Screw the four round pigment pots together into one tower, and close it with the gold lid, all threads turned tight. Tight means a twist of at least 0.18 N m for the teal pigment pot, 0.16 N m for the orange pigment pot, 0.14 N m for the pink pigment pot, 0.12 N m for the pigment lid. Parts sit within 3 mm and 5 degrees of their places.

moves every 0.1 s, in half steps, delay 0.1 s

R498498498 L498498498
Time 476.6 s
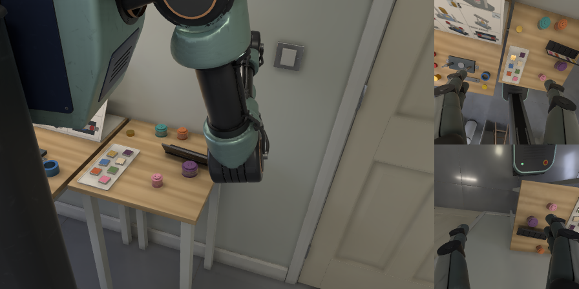C536 R519631453500600500401500512126t500425646i512574647m488574647e514597377 L409618507500600500599500488126t500575645i512426647m488426647e395578431

B500500497
B502501490
B503503480
B505505470
B506506460
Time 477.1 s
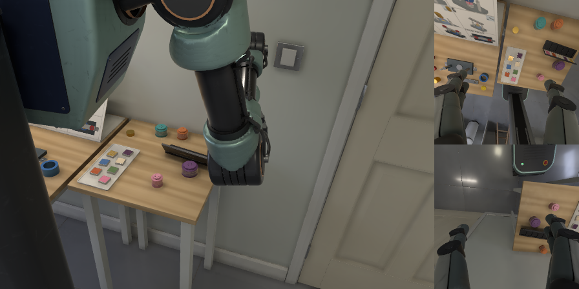C536 R522631450500600500401500516126t500425646i512574647m488574647e514597376 L415618509500600500599500484126t500575645i512426647m488426647e396578433

B508506452
B509507444
B511508436
B512509430
B513510425
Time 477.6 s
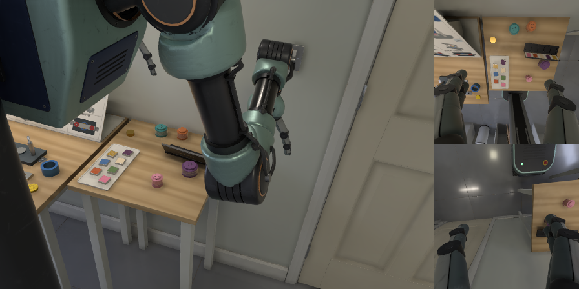C536 R537631436500600500407500536126t500425646i512574647m488574647e514597365 L443618514500600500593500464126t500575645i512426647m488426647e409578443

B513511421
B514511418
B514510419
B514510417
B513510420
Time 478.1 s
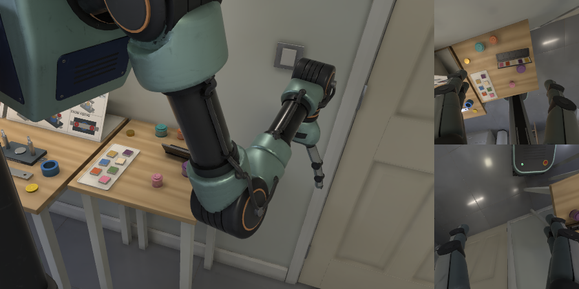C536 R552631410500600500421500561126t500425646i512574647m488574647e510597349 L486618512500600500579500438126t500575645i512426647m488426647e432578454

B513510423
B512510425
B511509433
B510508439
B509507445
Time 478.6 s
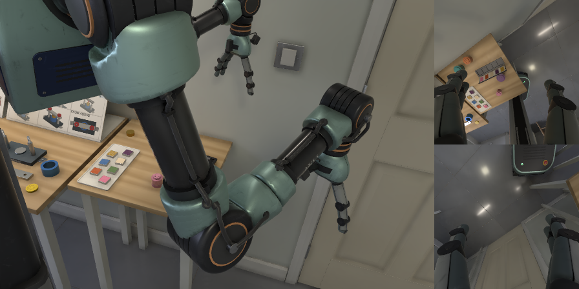C536 R559631382500600500441500581126t500425646i512574647m488574647e502597335 L523618499500600500559500419126t500575645i512426647m488426647e456578457

B507506453
B506505463
B505504472
B503503483
B501501492
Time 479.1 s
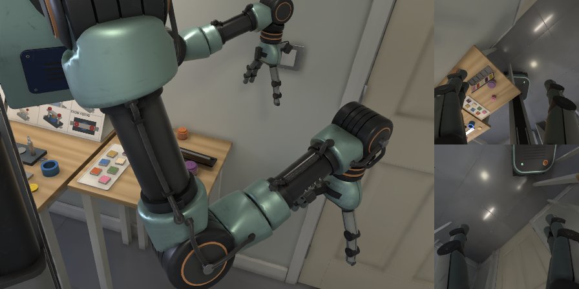C536 R560631367500600500453500588126t500425646i512574647m488574647e495597328 L541618488500600500547500412126t500575645i512426647m488426647e470578457

hold
hold
hold
hold
hold
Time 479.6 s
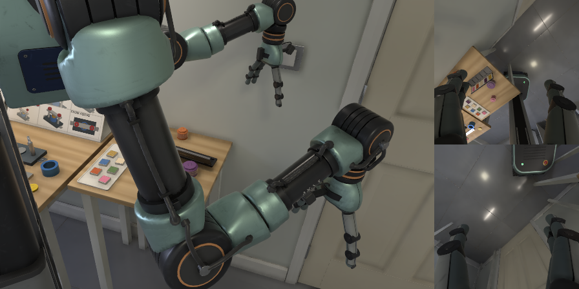C536 R560631366500600500454500589126t500425646i512574647m488574647e495597328 L542618487500600500546500411126t500575645i512426647m488426647e471578456

hold
R498506500e502508502 L496506499e502506502
R496522499e502524502 L496522499e502522502
R496538499e502538502 L496540499e502536502
R498548500e499542504 L498548500e502540502
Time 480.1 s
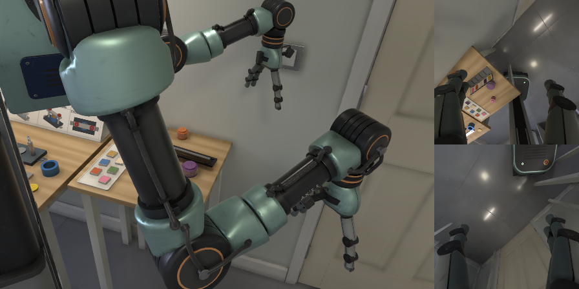C536 R560634366500600500454500589126t500425646i512574647m488574647e495599328 L542621487500600500546500411126t500575645i512426647m488426647e471581456

R498548500e499542504 L498548500e502540502
R498542500e502542502 L498542500e502540502
R496532499e505542503 L496532499e503540503
R496516499e508530502 L496514499e505526503
R498502500 L498500500
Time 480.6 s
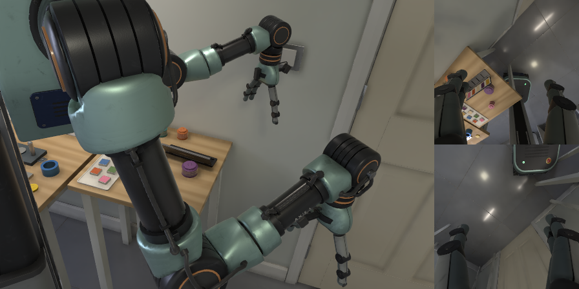C536 R560646366500600500454500589126t500425646i512574647m488574647e494611328 L542633487500600500546500411126t500575645i512426647m488426647e471592456

hold
hold
hold
L483520502500492500500t500497500i500503500m500503500
L466544505498480500500t500489500i500511500m500511500
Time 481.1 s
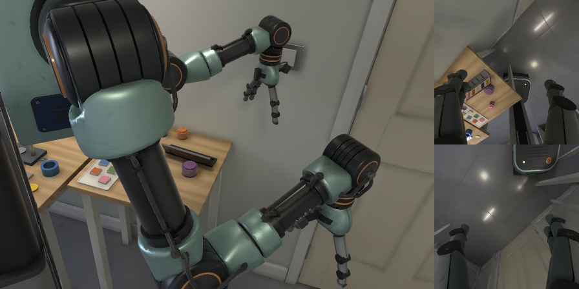C536 R560646366500600500454500589126t500425646i512574647m488574647e495612328 L542633487500600500546500411126t500575645i512426647m488426647e471593456

L447568507498470500500t500488500i500512500m500512500
L432582510498462500500t500490500i500511500m500511500
L421588507500458500500t500492500i500504500m500504500
L417584505500460500500t500494500i500504500m500504500
L412582501500460500500t500499500i500501500m500501500
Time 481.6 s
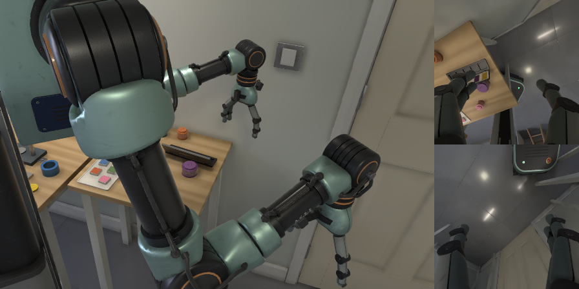C536 R560646366500600500454500589126t500425646i512574647m488574647e495612328 L526653489500600499572499431103t500560646i512440647m488440647e457604455

L410576499500460500500t500498502i500508501m500508501
L403574495500460500500t500502500i500502500m500502500
L401568493502462500500t500495500i500505500m500505500
L410554491502468500500t500481499i500513500m500513500
L422542491502472500500t500498500i500501500m500501500
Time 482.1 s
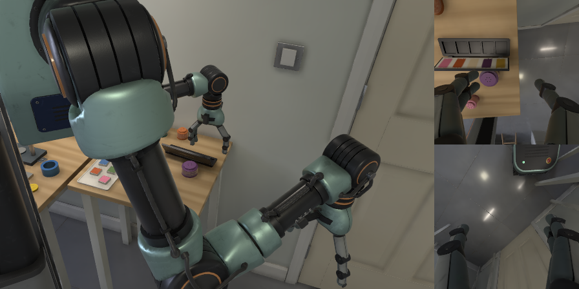C536 R560646366500600500454500589126t500425646i512574647m488574647e495612328 L501673488500600499592500460093t500556647i512446647m488446647e433614452

L441530491500480500500t500505499i500496499m500496499
L457522493500486500500
L472512496500492500500
L482506496500496500500i500498500m500498500
L490502498500498500500
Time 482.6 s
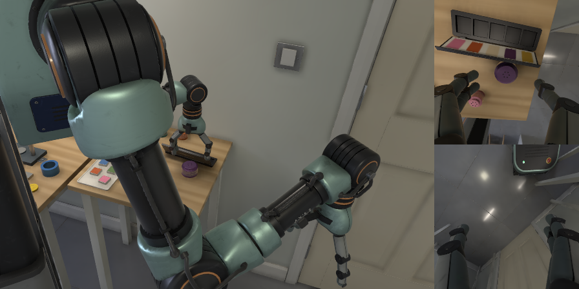C536 R560646366500600500454500589126t500425646i512574647m488574647e495612328 L489679487500600500597500474095t500557646i512445646m488445646e419616450

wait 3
L498498500
hold
L496496499
hold
hold
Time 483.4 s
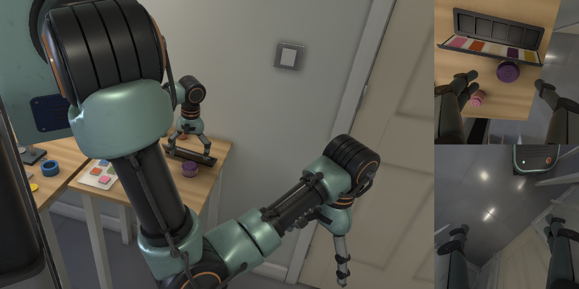C536 R560646366500600500454500589126t500425646i512574647m488574647e495612328 L488679486500600500597500475096t500557646i512444647m488444647e417616450

hold
L499520496t500490500i500508500m500508500
L499542494t500487500i500512500m500512500
L499556496i500512500m500512500
L498560498t500494500i500512500m500512500
L498546498t500497500i500512500m500512500
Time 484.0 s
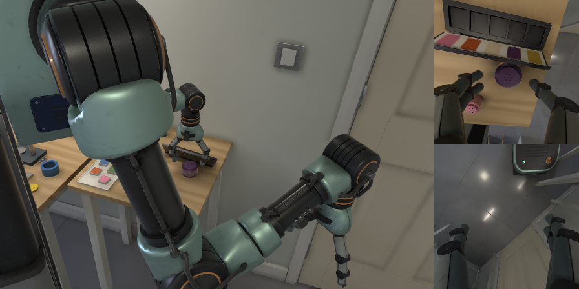C536 R560646366500600500454500589126t500425646i512574647m488574647e495612328 L488687486500600500597500475075t500546646i512454647m488454647e419616449

L498530498t500497500i500512500m500512500
L498512500t500494500i500512500m500512500
L498502500t500490500i500511500m500511500
Lt500488500i500505500m500505500
Lt500499500i500501500m500501500
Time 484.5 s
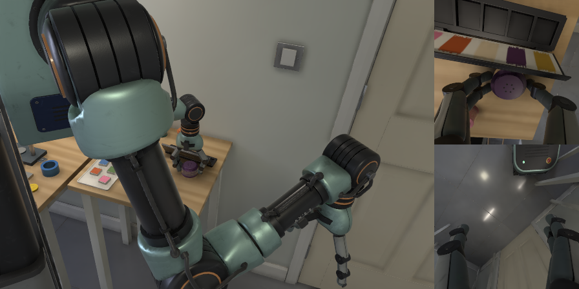C536 R560646366500600500454500589126t500425646i512574647m488574647e495612328 L488695486500600500597500475052t500539646i512470647m488471647e420616449

Lt500489497i500510497m500509497
Lt500477493i500521494m500519494
Lt500467489i500527491m500525491
hold
R496500501502498502500t500504500i500496500m500496500 L498494500t500467489i500527491m500526492
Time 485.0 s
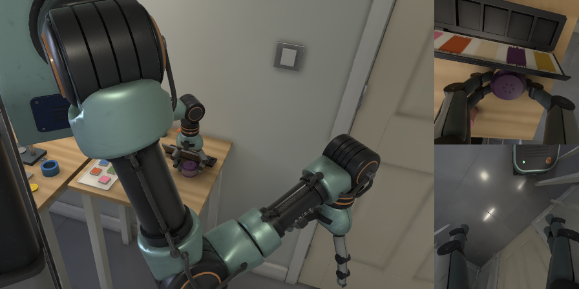C536 R560646366500600500454500589126t500425646i512574647m488574647e495612328 L488695486500600500597500475047t500536645i512471646m488472646e420616449

R483512511506492510500t500512500i500488500m500488500 L498478500
R470528524512486519500 L498456500
R450542540522478529500t500510499i500490499m500490499 L498428498500498500500
R436548550531474537500t500507499i500497499m500497499 L501410494498504500500
R427546554536472541500t500506500i500496500m500496500 L510418472490536492500
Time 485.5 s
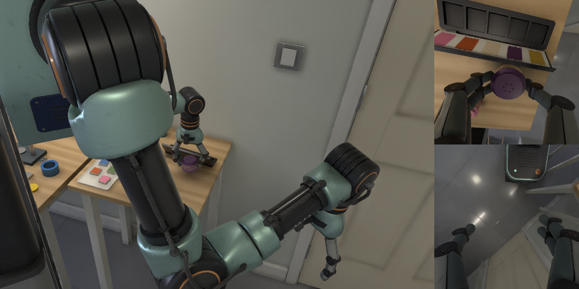C536 R554651372486599508446485583107t500437646i512561647m488561647e494613329 L488686485500600500597500475047t500536645i512472646m488473646e418616449

R427536554538474541500t500498501i500497501m500497501 L518438445479568483500
R427526552541478539500t500509502i500487501m500487501 L525460424473588474500
R430518550541482538500t500502500i500498500m500498500 L531472415473596465500
R432510549543486536500t500510500i500493500m500493500 L532474411475600456500
R436504548546490534500t500497498i500504499m500504499 L531470413478598448500
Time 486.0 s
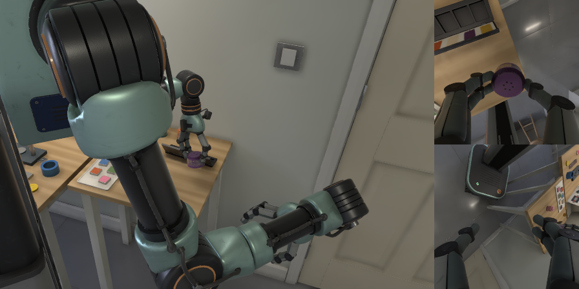C536 R534661386448579533444439557089t500446647i512552647m488552647e493613332 L494671470512597479564476427047t500536645i512472646m488473646e416616446

R439496546548492533500t500497499 L529464414482594443500
R446490543549496531500 L528456418485588437500
R452484541549502531500 L525450422487584430500
R459480536547506531500 L522446425489578426500
R466476534545510528500 L518440428493574421500
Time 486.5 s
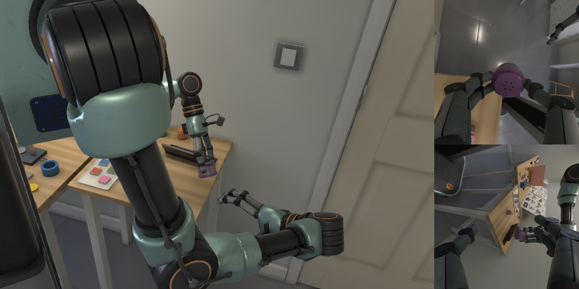C536 R518658399427539556466408519095t500443645i512555646m488555646e491614335 L502660447529579447470455416047t500536645i512472646m488473646e415616441

R472474533545514526500 L516436434495568417500
R480474528545518526500 L512438443497556420500
R487474524544522526500 L510444455497544428500
R496474520542526525500 L505456468500532445500
R500476518540528525500 L503466478501522459500
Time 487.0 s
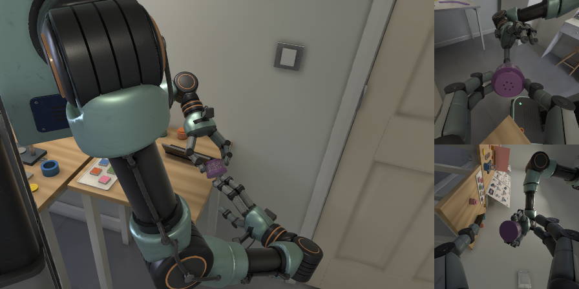C536 R512651408432494573490402482095t500443645i512555646m488555646e489614338 L507644430540552424412499453047t500536645i512472646m488473646e413616437

R505482513532528521500 L501478486500512473500
R509486508527526518500 L500486492499506485500
R507490504520522512500 L497492495499504494500
R504494501512516509500
R500496498507508506500
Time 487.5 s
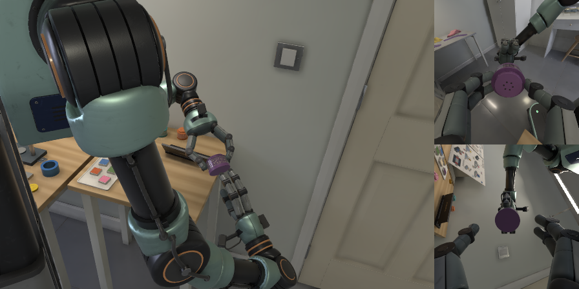C536 R515646411454461580499410456095t500443645i512555646m488555646e488614340 L508638426541543420409519463047t500536645i512472646m488473646e413616436

hold
R500498500
hold
hold
hold
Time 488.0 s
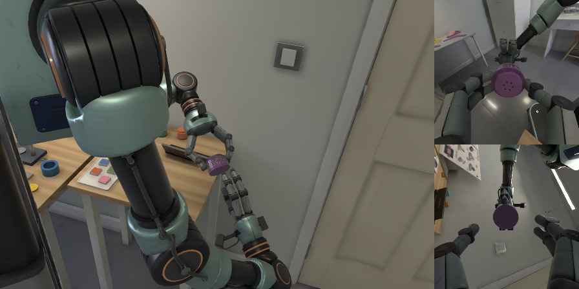C536 R515645411458458580500412453095t500443645i512555646m488555646e488614341 L508638426541543420409519464047t500536645i512472646m488473646e413616436

hold
R496498499
R494496499
hold
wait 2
R492494509500502500500t500511500i500491500m500491500
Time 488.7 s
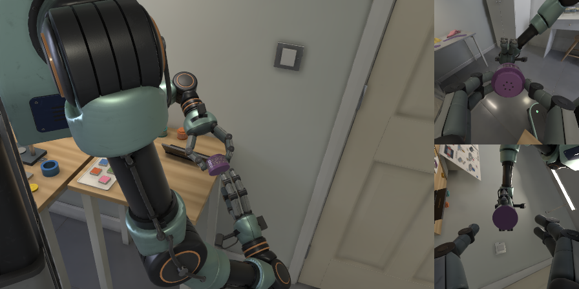C536 R515645411458458580500412453095t500443645i512555646m488555646e487615340 L508638426541543420409519463047t500536645i512472646m488473646e413616436

R485488521t500514500i500487500m500487500
R479480532500502502500i500487500m500487500
R477476538i500487500m500487500
R481482533i500488500m500488500
R487488522t500503500i500488500m500488500
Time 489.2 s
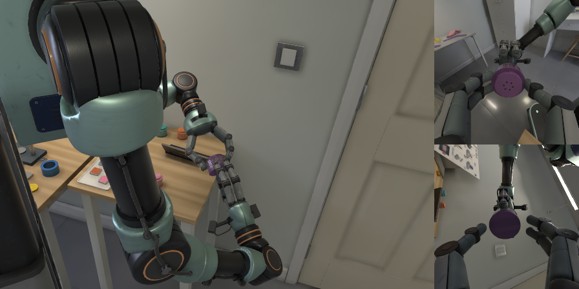C536 R511641419459457581500412453066t500457646i512539646m488539646e481615342 L508638426541543420409519464047t500536645i512472646m488473646e413616436

R494494511t500506500i500488500m500488500
Rt500511500i500495500m500495500
Rt500512500i500495500m500499500
Rt500504499i500496499m500496499
Rt500515496i500485496m500484496
Rt500527491i500476492m500475492
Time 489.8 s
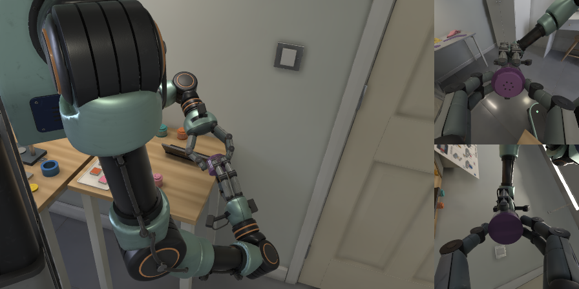C536 R510640421460457581500411454050t500463646i512530647m488530647e479616343 L508638427541543420409519464047t500536645i512472646m488473646e413616436

Rt500532489i500474491m500474491
Rt500533489i500473491m500474491
Rm500474492 Lt500475494i500521494m500520494
Lt500491499i500507499m500507499
L498498502t500501500i500499500m500499500
Lt500502500i500498500m500498500
L497496503500500498500t500503500i500497500m500497500
L489484520504504489500t500503500i500496500m500496500
L480468545511508478500t500512500i500485500m500485500
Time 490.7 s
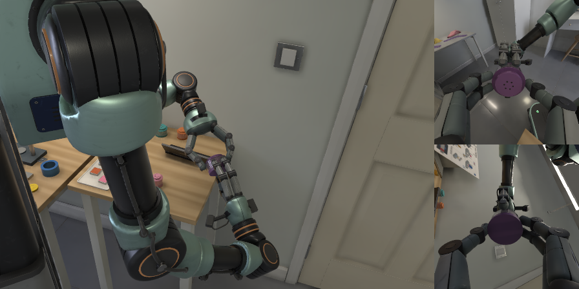C536 R510640421460457581500411454047t500464645i512528646m488528646e479616343 L507638427542542420409520464053t500540645i512469647m488470647e413616437

L468452573521516468500t500518500i500479500m500478500
L462452590528520463500t500513500
L471494598534516475500t500505500
L485546599535508489500
R498498498 L494576595535504497500t500499500
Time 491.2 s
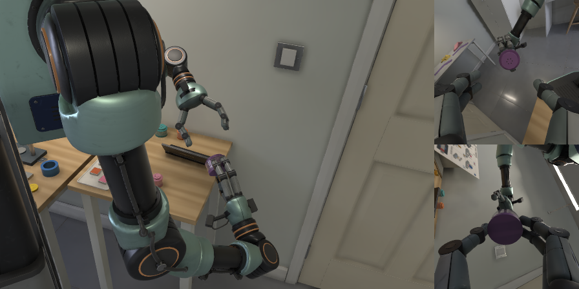C536 R509640421460458581500411454047t500464645i512528646m488528646e479616343 L500633449542551425414548484090t500555646i512448647m488448647e403613460

L495582591537504500500
L489578590538504502500
L482574594538504504500
L475572599538506506500
L468568600535508508500
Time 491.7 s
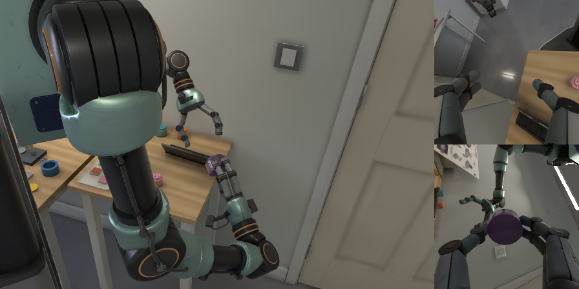C536 R510640421460458581500411454047t500464645i512528646m488528646e479616343 L497654475538574444413549505089t500554646i512448647m488448647e404609472

L462562600535510508500
L457558597535512508500
L450552598535512510500
L444548596534514512500
L438544599534516513500
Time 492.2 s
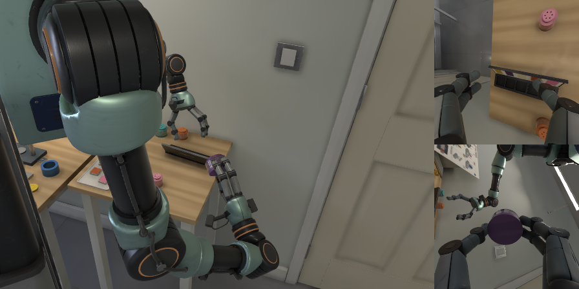C536 R510640421460458581500411454047t500464645i512528646m488528646e479616343 L486671503527590466411537528089t500554646i512448647m488448647e404605480

L436538599532516515500
L432530598531518517500
L428524595529520517500
L430518585525518516500
L440512569521514515500
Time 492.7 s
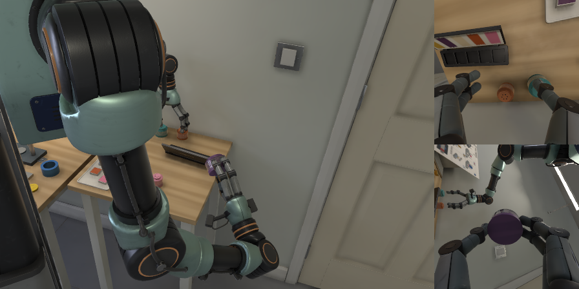C536 R510640421460458581500411454047t500464645i512528646m488528646e479616343 L467681530510599489415514550089t500554646i512448647m488448647e403601487

L454506551516512512500
L465502538510510508500
L477500522507506506500
L488498510505502505500
L493498503
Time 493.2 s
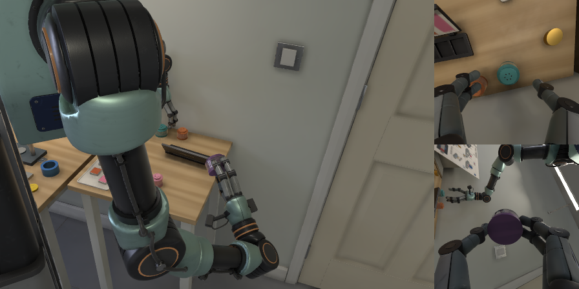C536 R509640421460458581500411454047t500464645i512528646m488528646e479616343 L457683542501600499419501559089t500554646i512448647m488448647e402599490

hold
L498498498
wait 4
L499496496
hold
hold
hold
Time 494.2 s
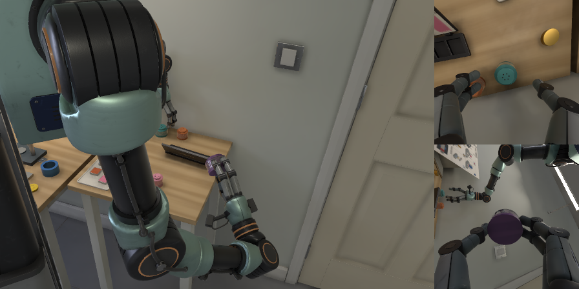C536 R509640421460458581500411454047t500464645i512528646m488528646e479616343 L457683542500600500419500558089t500554646i512448647m488448647e402599490

L503514497t500491500i500508500m500508500
L505530495t500487500i500512500m500512500
L505542495i500512500m500512500
L505546497i500512500m500512500
L500536498t500497500i500512500m500512500
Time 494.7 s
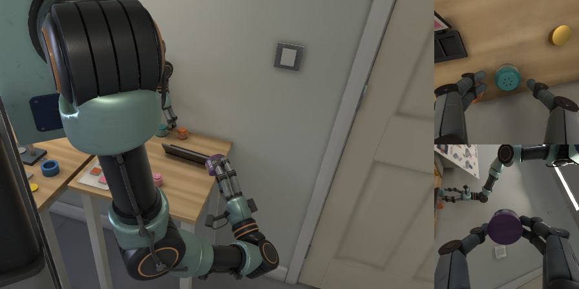C536 R509640421460458581500411454047t500464645i512528646m488528646e479616343 L458690542500600499419500558067t500542646i512459647m488459647e407601489

L501520496t500496500i500512500m500512500
L498508498t500490500i500512500m500512500
Lt500488500i500510500m500511500
Lt500488500i500505500m500505500
Lt500495499i500504499m500505499
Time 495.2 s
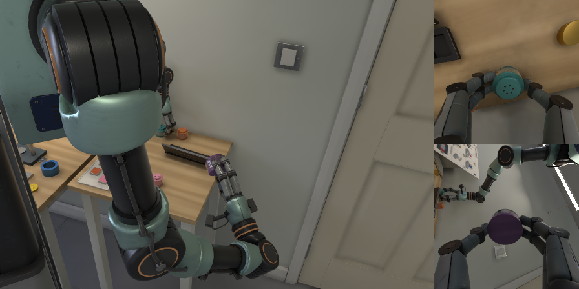C536 R509640421460458581500411454047t500464645i512528646m488528646e479616343 L458695542500600500419500558044t500534646i512474647m488473647e411602488

Lt500483495i500514495m500514495
Lt500472489i500523491m500524491
Lt500468487i500525490m500526490
Lt500467487i500525491m500526490
L498492498t500468488
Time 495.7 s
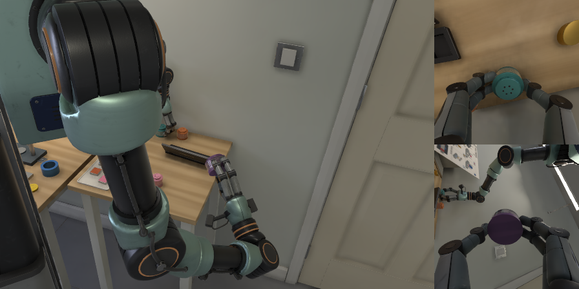C536 R509640421460458581500411454047t500464645i512528646m488528646e479616343 L458695542500600500419500558041t500532645i512475646m488474646e411602488

L498472498
L501448494500494498500
L516432473493470492500
L537430444482442488500
L550446421472422486500
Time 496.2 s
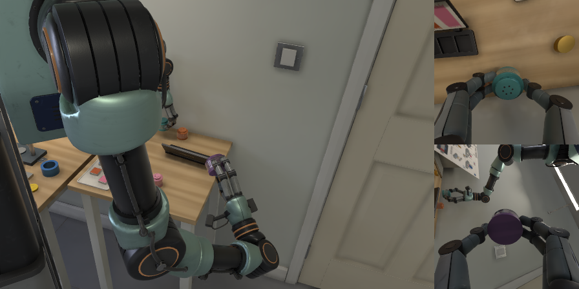C536 R509640421460458581500411454047t500464645i512528646m488528646e479616343 L460684538504600497411505546041t500532645i512475646m488474646e404600488

L558458402464408486500
L555462395459404493500
L552456393451402498500
L546450391446404505500
L539448394445410511500
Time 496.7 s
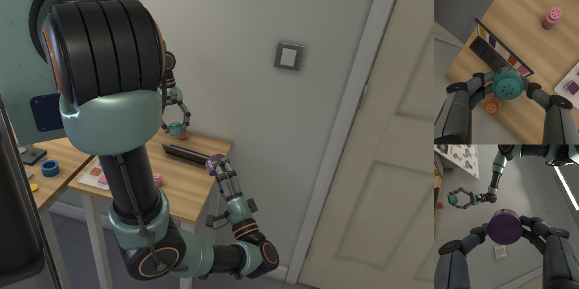C536 R510640421460457581500411454047t500464645i512528646m488528646e479616343 L475672512523594473409511460041t500532645i512475646m488474646e397600486

L537446395441414518500
L537444395435416525500
L538440398434422531500
L538438400433426537500
L538434402430430542500
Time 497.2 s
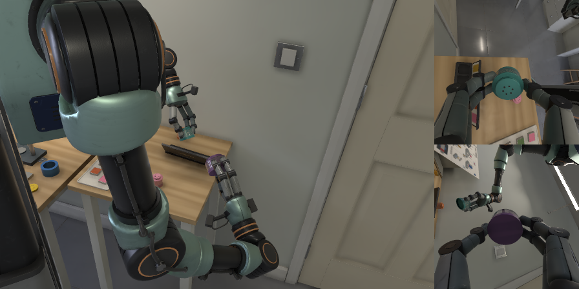C536 R509640421460458581500411454047t500464645i512528646m488528646e479616343 L486657484535577447464459416041t500532645i512475646m488474646e394602481

L533430403429434546500
L526424407429440552500
L521420411429448556500
L520420406427452562500
L520434406431460563500
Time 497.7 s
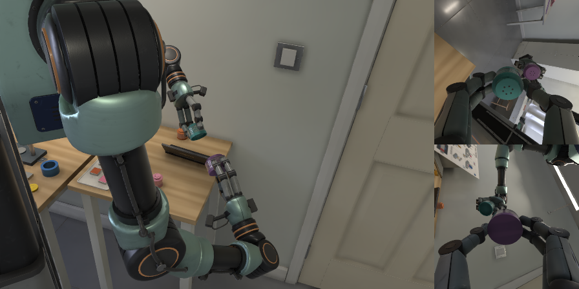C536 R509640421460457581500411454047t500464645i512528646m488528646e479616343 L494637459540553426536416459041t500532645i512475646m488474646e396607473

L523472411449468555500
L528504418470476543500
L526514436487486524500
L518510453496496509500
L510506472
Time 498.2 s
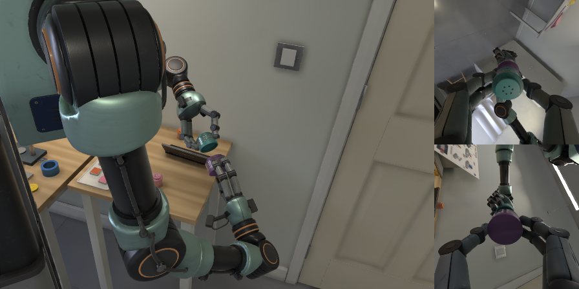C536 R510640421460457581500411453047t500464645i512528646m488528646e479616343 L501633438541542419570429498041t500532645i512475646m488474646e404614454

L505502485500500500500
L499500494
hold
L498498498
hold
hold
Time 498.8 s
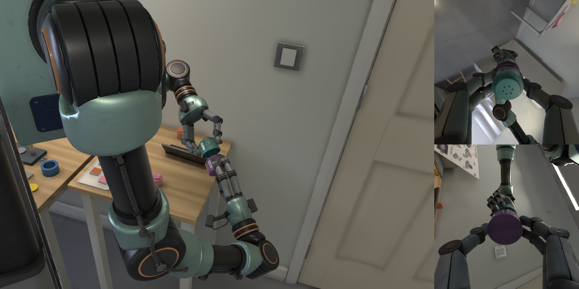C536 R510640421460457581500411454047t500464645i512528646m488528646e479616343 L502634435540542419571430499041t500532645i512475646m488474646e407615448

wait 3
L496500499
hold
hold
L498498500
hold
L500498498
L504502493
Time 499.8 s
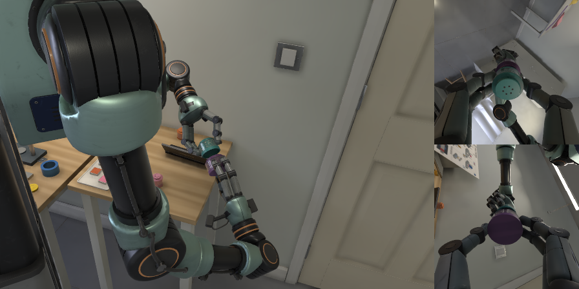C536 R510640421460457581500411454047t500464645i512528646m488528646e479616343 L502634435540542419571430498041t500532645i512475646m488474646e407615448

L507506485
L507506485
L505504487
L504504491
R498498500500500502500 L502502492502500498500
